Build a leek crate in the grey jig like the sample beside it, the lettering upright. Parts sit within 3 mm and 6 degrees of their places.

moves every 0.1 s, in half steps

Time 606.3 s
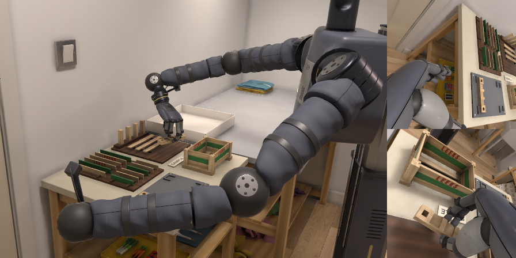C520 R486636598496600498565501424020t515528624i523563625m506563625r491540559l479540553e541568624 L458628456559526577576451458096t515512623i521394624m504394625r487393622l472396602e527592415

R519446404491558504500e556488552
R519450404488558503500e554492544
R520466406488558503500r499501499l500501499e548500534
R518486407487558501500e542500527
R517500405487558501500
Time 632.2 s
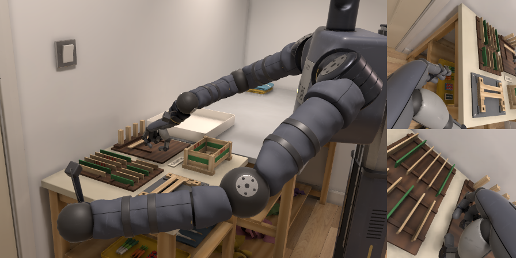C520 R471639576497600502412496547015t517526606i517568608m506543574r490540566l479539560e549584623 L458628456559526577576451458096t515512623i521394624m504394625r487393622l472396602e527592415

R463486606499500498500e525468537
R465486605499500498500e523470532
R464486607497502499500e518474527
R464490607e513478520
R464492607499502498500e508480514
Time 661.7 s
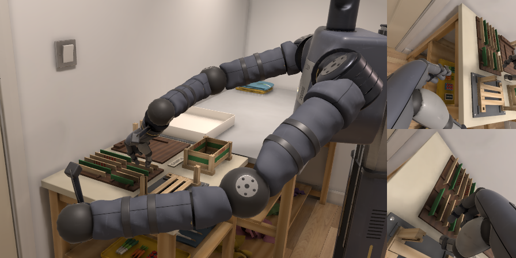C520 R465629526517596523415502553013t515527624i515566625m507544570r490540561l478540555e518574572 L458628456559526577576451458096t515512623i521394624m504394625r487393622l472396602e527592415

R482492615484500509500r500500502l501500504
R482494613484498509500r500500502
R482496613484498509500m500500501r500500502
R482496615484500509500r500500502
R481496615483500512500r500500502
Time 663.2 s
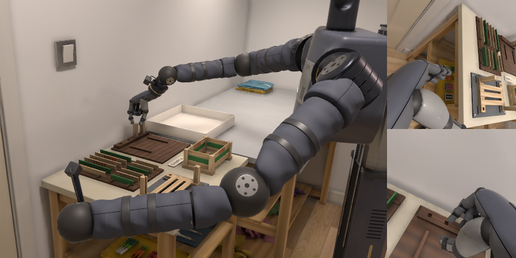C520 R449628617489597478413501550013t515527624i515566625m507543574r490540566l479540559e554571633 L458628456559526577576451458096t515512623i521394624m504394625r487393622l472396602e527592415

R484506594489500509500
R489508570492500506500
R492510547493500505500
R495506524
hold
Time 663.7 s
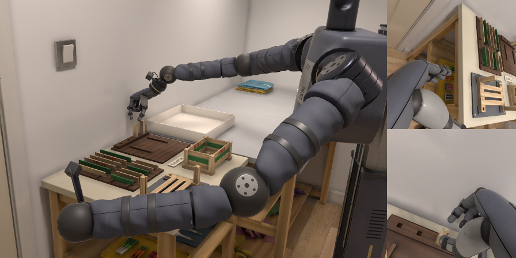C520 R446630634483594471413500549013t515527624i515566625m507543574r490540566l479540559e555572633 L458628456559526577576451458096t515512623i521394624m504394625r487393622l472396602e527592415

hold
hold
hold
R500520500
R502540499500498500500
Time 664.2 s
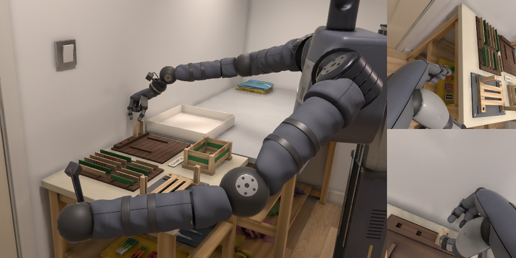C520 R446632634483594471413500550013t515527624i515566625m507543574r490540566l479540559e555572633 L458628456559526577576451458096t515512623i521394624m504394625r487393622l472396602e527592415

R501542497
R499532498
R499520498
R501510502
R500504500
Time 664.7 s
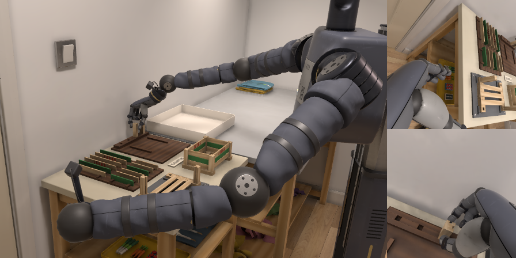C520 R446639634483594471413500549013t515527624i515566625m507543574r490540566l479540559e554576631 L458628456559526577576451458096t515512623i521394624m504394625r487393622l472396602e527592415

R500502500
hold
hold
Rt500503500i500496500
Rt500504500i500495500
hold
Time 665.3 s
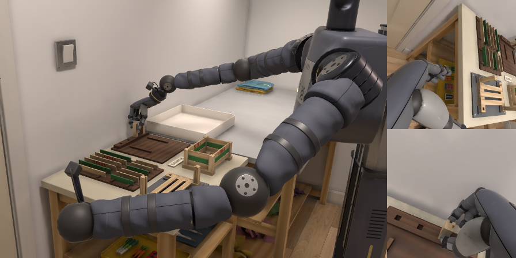C520 R446640634483594471413500549008t515530624i515563625m507543574r490540566l479540559e553576631 L458628456559526577576451458096t515512623i521394624m504394625r487393622l472396602e527592415

Rt500503500i501495500
Rt500503500i501495500
Rt500503500i501495500
Rt500501500i500498499
Rt500505499i500494498m500500499r500500499l500500499
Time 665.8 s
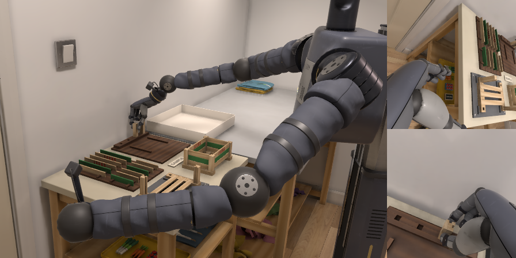C520 R446640634483594471413500549005t515531624i516559626m507543574r490540566l479540559e553576631 L458628456559526577576451458096t515512623i521394624m504394625r487393622l472396602e527592415

Rt501510497i501491496m500500497r500500497l500500497
hold
R500496500t501511497i502491497m500500497r500500497
R501480497m500500497r500500497l501501498
R505466487m500500497l501501498
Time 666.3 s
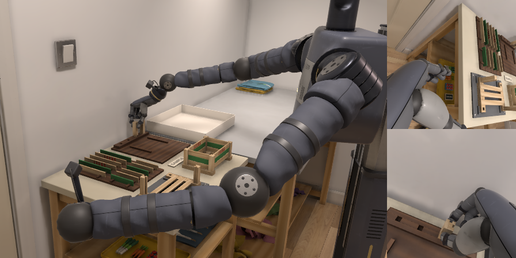C520 R446637633483594471413500549003t515533624i516559625m507543569r490540561l479540556e554575631 L458628456559526577576451458096t515512623i521394624m504394625r487393622l472396602e527592415

R517468453t501509497i501490497m500500497r500500497l501501498
R529478417m500500497r500500497l500500498e527484523
R536486397
R535490391m500500497r500501498l500500498
R537494390497500499500
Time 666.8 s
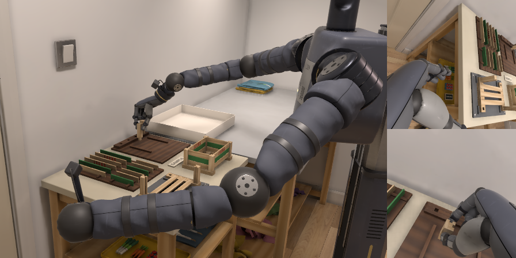C520 R454632610483594471413499549004t515532624i516558625m507544565r490540558l479541553e560573636 L458628456559526577576451458096t515512623i521394624m504394625r487393622l472396602e527592415

R538494392
R538494392m500501498r499501499l500501499
R537494390
R536494388e481516482
R537496390r500501499e475518478
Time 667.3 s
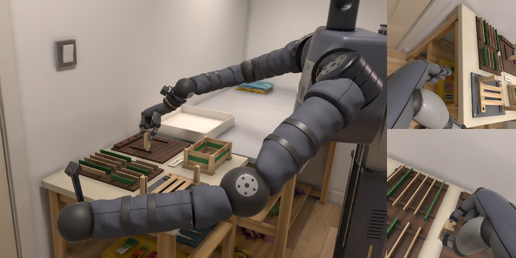C520 R464630580483594470413500549004t515532624i516558625m507545563r490542557l478542551e558578633 L458628456559526577576451458096t515512623i521394624m504394625r487393622l472396602e527592415

R535498391500498500500e472524471
R537500390e469530463
R537500390e464532457
R537502390e461534450
R538504392e462534443
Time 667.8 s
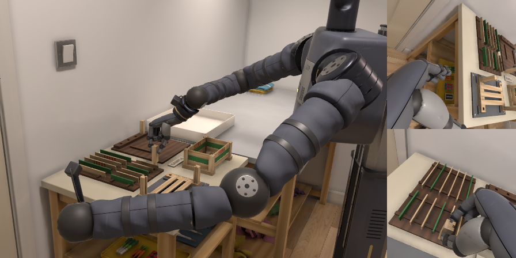C520 R474631550483594470413500549004t515532624i516558625m507545563r490542556l478542551e549586622 L458628456559526577576451458096t515512623i521394624m504394625r487393622l472396602e527592415

R536504393e461534436
R538506392e462536427
R537508390e464534422
R537508390499498498500e466532417
R536508393e470530413
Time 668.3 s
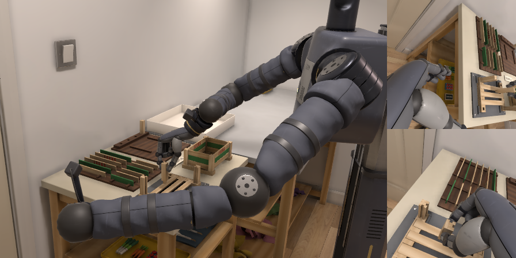C520 R484632521484594470412500548004t515532624i516558625m507545563r490542556l478542551e539595602 L458628456559526576576451458096t515512623i521394624m504394625r487393622l472396602e527592415

R534510402e478526414
R530510413e483522422
R522514436e491516440
R515514459
R507508482
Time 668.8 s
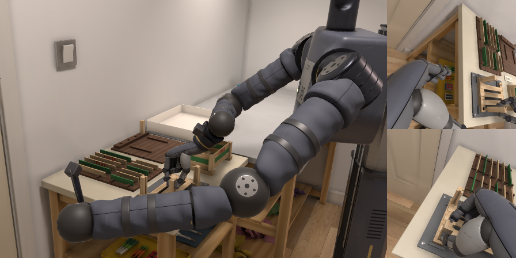C520 R490636502484594470412500548004t515532624i516558625m507545563r490542556l478542551e536600584 L458628456559526577576451458096t515512623i521394624m504394625r487393622l472396602e527592415

hold
R500500500
hold
hold
R500504500502502504500
R500508500501504506500
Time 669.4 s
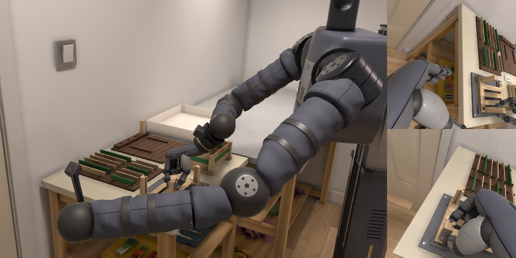C520 R490636502482594471413499549004t515532624i516558625m507545563r490542556l478542551e536601583 L458628456559526577576451458096t515512623i521394624m504394625r487393622l472396602e527592415

R500510500
R498510501
R498510501
R501512502
R500510500
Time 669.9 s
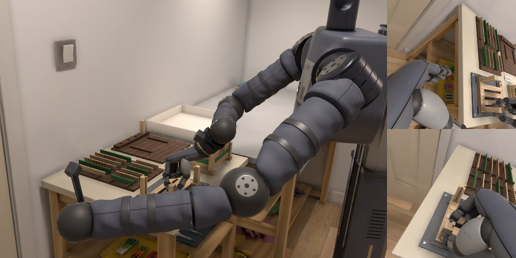C520 R490639502481594471413498549004t515532624i516558625m507545563r490542556l478542551e537602583 L458628456559526577576451458096t515512623i521394624m504394625r487393622l472396602e527592415

R500508500
hold
hold
Rt501507498i501493498
Rt500502499i500498499
R500500500499500498500t500499500i500501500
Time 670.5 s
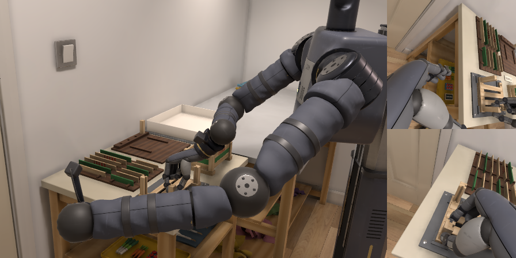C520 R490640502481594470413498549005t515532624i516559625m507545563r490542556l478542551e537602583 L458628456559526577576451458096t515512623i521394624m504394625r487393622l472396602e527592415

Rt500498500i500502500
R500498500t500497500i500503500
R500494500t500496500i499504500
R500474500i499505500m500500501r500500501l500500501
R498456505m500500504r500500503e484482503
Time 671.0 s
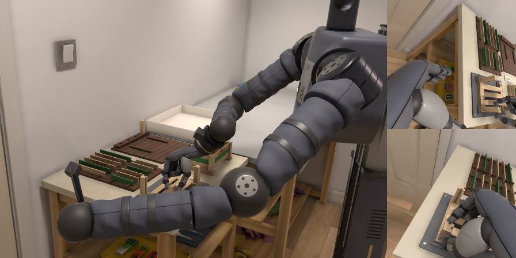C520 R490636502482594470413499549012t515527624i515565625m507545563r490542557l478542552e537602583 L458628456559526577576451458096t515512623i521394624m504394625r487393622l472396602e527592415

R490454533504500498500i500503500m500499504r500499503l501498505e485474526
R483460566505500498500m499499507r500498507l500499503e495472553
R475472592505500498500m499500505e506472574
R471486604507500495500m500501504l501498503e515472585
R469494609507500495500t500500501m500500502r500500502l501498503e522470584
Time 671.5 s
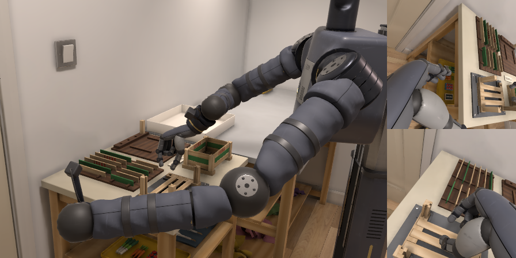C520 R484629524484595475413499549014t515527624i515567625m506544571r490540564l479539557e537595598 L458628456559526577576451458096t515512623i521394624m504394625r487393622l472396602e527592415

R471496609507500497500m500500502r500500502e527468582
R470496607507500497500m500500502l500500502
R468494608507500495500m500500502
R469496609507500495500m500500502
R471498609507500497500e535464561
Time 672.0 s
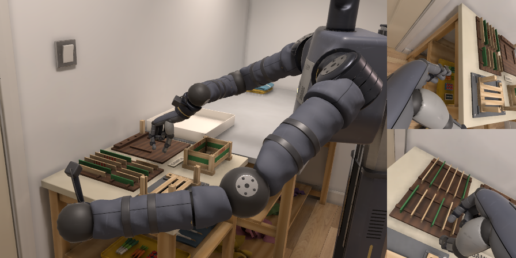C520 R476628553488597481413499549013t515527625i515567625m506543574r490540566l479539559e545586618 L458628456559526577576451458096t515512623i521394624m504394625r487393622l472396602e527592415

R471498609507500497500e533462555
R469498609507500497500e532464547
R468498608507500497500
R470500607507500497500
R471500609507500497500
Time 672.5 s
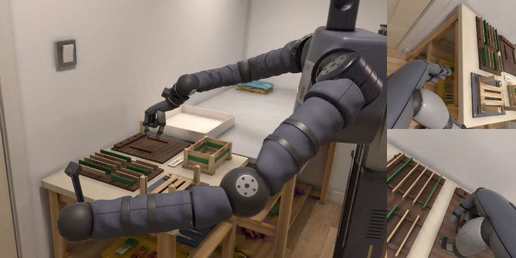C520 R468628583492599488413499549013t515527625i515567625m506544574r490540566l479539559e554577631 L458628456559526577576451458096t515512623i521394624m504394625r487393622l472396602e527592415

R469498609507500497500
R469500609507500497500e515474520
R471502609507500497500
R470502607507500495500
R470502607507500495500
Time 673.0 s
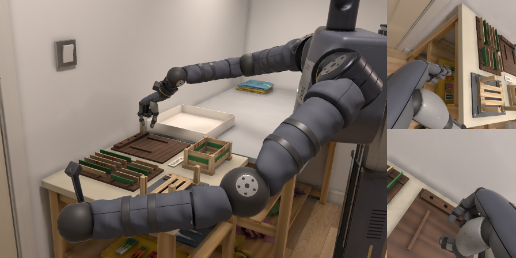C520 R460628613496600494413500548013t515527625i515567625m506544574r490540566l479539559e558572635 L458628456559526577576451458096t515512623i521394624m504394625r487393622l472396602e527592415

R468502608507500497500
R470504607508500499500
R473504597508500499500
R477506587505500498500e479492492
R481508565504500498500
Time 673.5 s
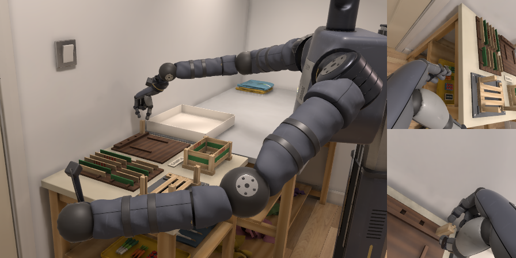C520 R453629640499600499412500548013t515527625i515567625m506544574r490540566l479539559e555570634 L458628456559526577576451458096t515512623i521394624m504394625r487393622l472396602e527592415

R487508545504500498500
R494506522
hold
hold
hold
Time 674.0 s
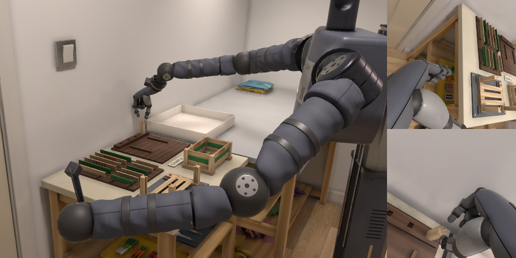C520 R452630644500600500412500548013t515527625i515567625m506544574r490540566l479539559e553570633 L458628456559526577576451458096t515512623i521394624m504394625r487393622l472396602e527592415

R500520500500502500500
R498538501
R500540500
R500530500
R500518500503500501500
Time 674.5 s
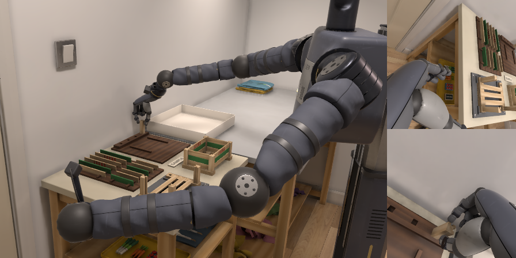C520 R451638644500600500413500549013t515527625i515567625m506544574r490540566l479539559e552573631 L458628456559526577576451458096t515512623i521394624m504394625r487393622l472396602e527592415

R500512500
hold
hold
hold
Rt500506500i500495500
hold
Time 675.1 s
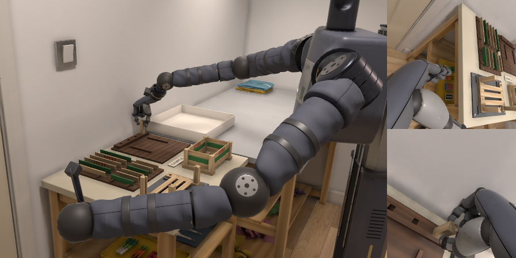C520 R451639644499600501413499549012t515528625i515566625m506544574r490540566l479539559e552574631 L458628456559526577576451458096t515512623i521394624m504394625r487393622l472396602e527592415

Rt500506500i500495500
Rt500506500i501495500
Rt500505500i501495500
Rt500502499i500498499
Rt500506498i500494498m500500499r500500499l500501499
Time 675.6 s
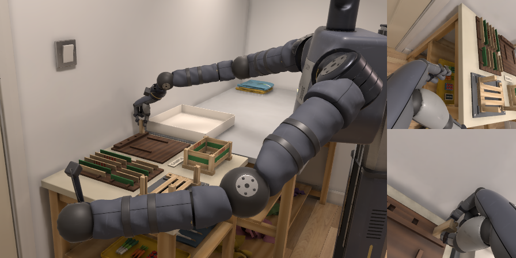C520 R451639644499600501413499549004t515534625i516561626m506544574r490540566l479539559e552574631 L458628456559526577576451458096t515512623i521394624m504394625r487393622l472396602e527592415

Rt501511496i501490496m500500497r500500497l501500497
R501490497
R503472497500498500500t501511497i502490497m500500497r500500497l501501497
R506464484500484500500m500500497r500500497l501501497
R514474461500464500500m500500497
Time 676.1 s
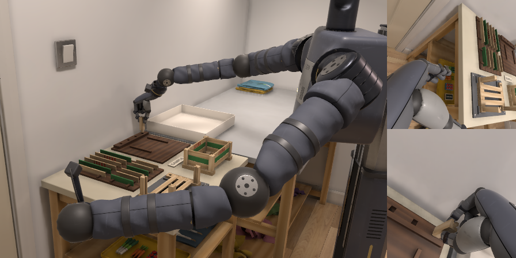C520 R452635642500600501410499545003t515535625i516561625m507544570r490540562l479540555e554572633 L458628456559526577576451458096t515512623i521394624m504394625r487393622l472396602e527592415

R519486444500448500500m500500497r500500497l500500498
R524494439499442498500e526488519
R523496438499442498500m500500497r500501497l500500498
R522496436500442500500
R524496435498440501500
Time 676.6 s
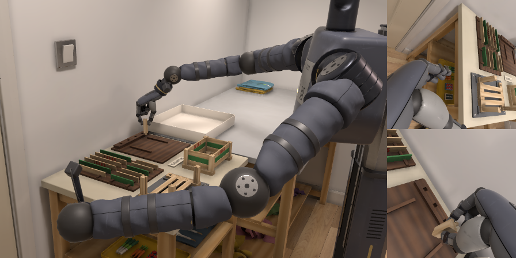C520 R458633626500600502400500495003t515535625i516561625m507544566r490541558l479540552e560570637 L458628456559526577576451458096t515512623i521394624m504394625r487393622l472396602e527592415

R523496438498440501500m500500497r500501498l500501499
R524498439500440500500
R523500438499440498500
R522500436499440498500m500501499r499501499l500501499
R522498436500440500500
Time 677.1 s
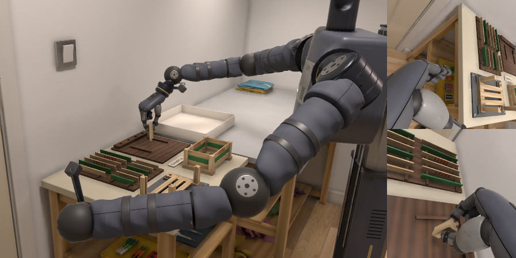C520 R464632609499600500418500442003t515535625i516561625m507544563r490542556l479541551e560572636 L458628456559526577576451458096t515512623i521394624m504394625r487393622l472396602e527592415

R523498438500442500500
R523500438500442500500e476504484
R523500438500440500500
R521500438502440499500
R523502438501442497500
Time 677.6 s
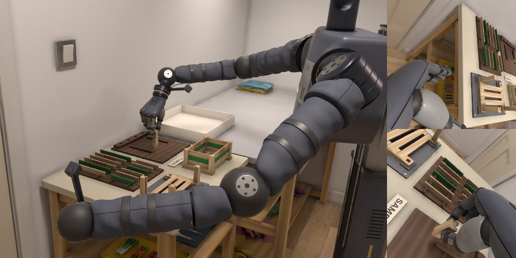C520 R470632592499600501461500408003t515535625i516561625m507545563r490542556l478542550e553574631 L458628456559526577576451458096t515512623i521394624m504394625r487393622l472396602e527592415

R522502436499442498500
R523500438500440500500
R523500438500440500500
R523502438502442499500
R522504436501442497500e456496458
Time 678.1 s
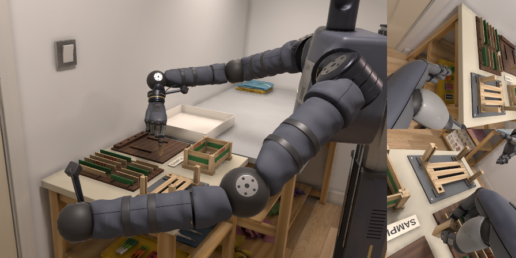C520 R476632575499600501516501401003t515535625i516561625m507545563r490542556l478542550e543577622 L458628456559526577576451458096t515512623i521394624m504394625r487393622l472396602e527592415

R522502436499442498500e457496456
R521502438500442500500
R523504438500442500500
R523504438502442499500
R522506440502444499500
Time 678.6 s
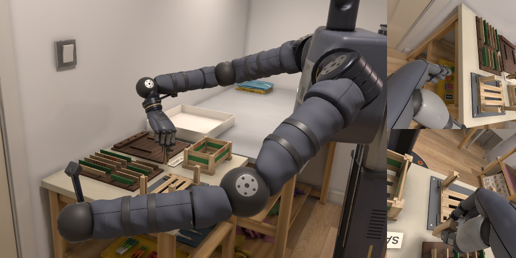C520 R482634558499600501566501424003t515535625i516561625m507545563r490542556l478542550e532577609 L458628456559526577576451458096t515512623i521394624m504394625r487393622l472396602e527592415

R519506444500448500500t502510497r500501500
R516508456499458498500
R511512469499472498500
R508512483500484500500
R504506494
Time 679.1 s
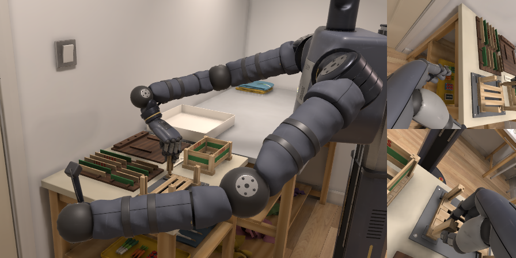C520 R486636547500600500587500451003t516535625i516561625m507545563r490543556l478542550e527578598 L458628456559526577576451458096t515512623i521394624m504394625r487393622l472396602e527592415

hold
hold
R498498501495496493500
R496498502489494490500
R498500501490496493500
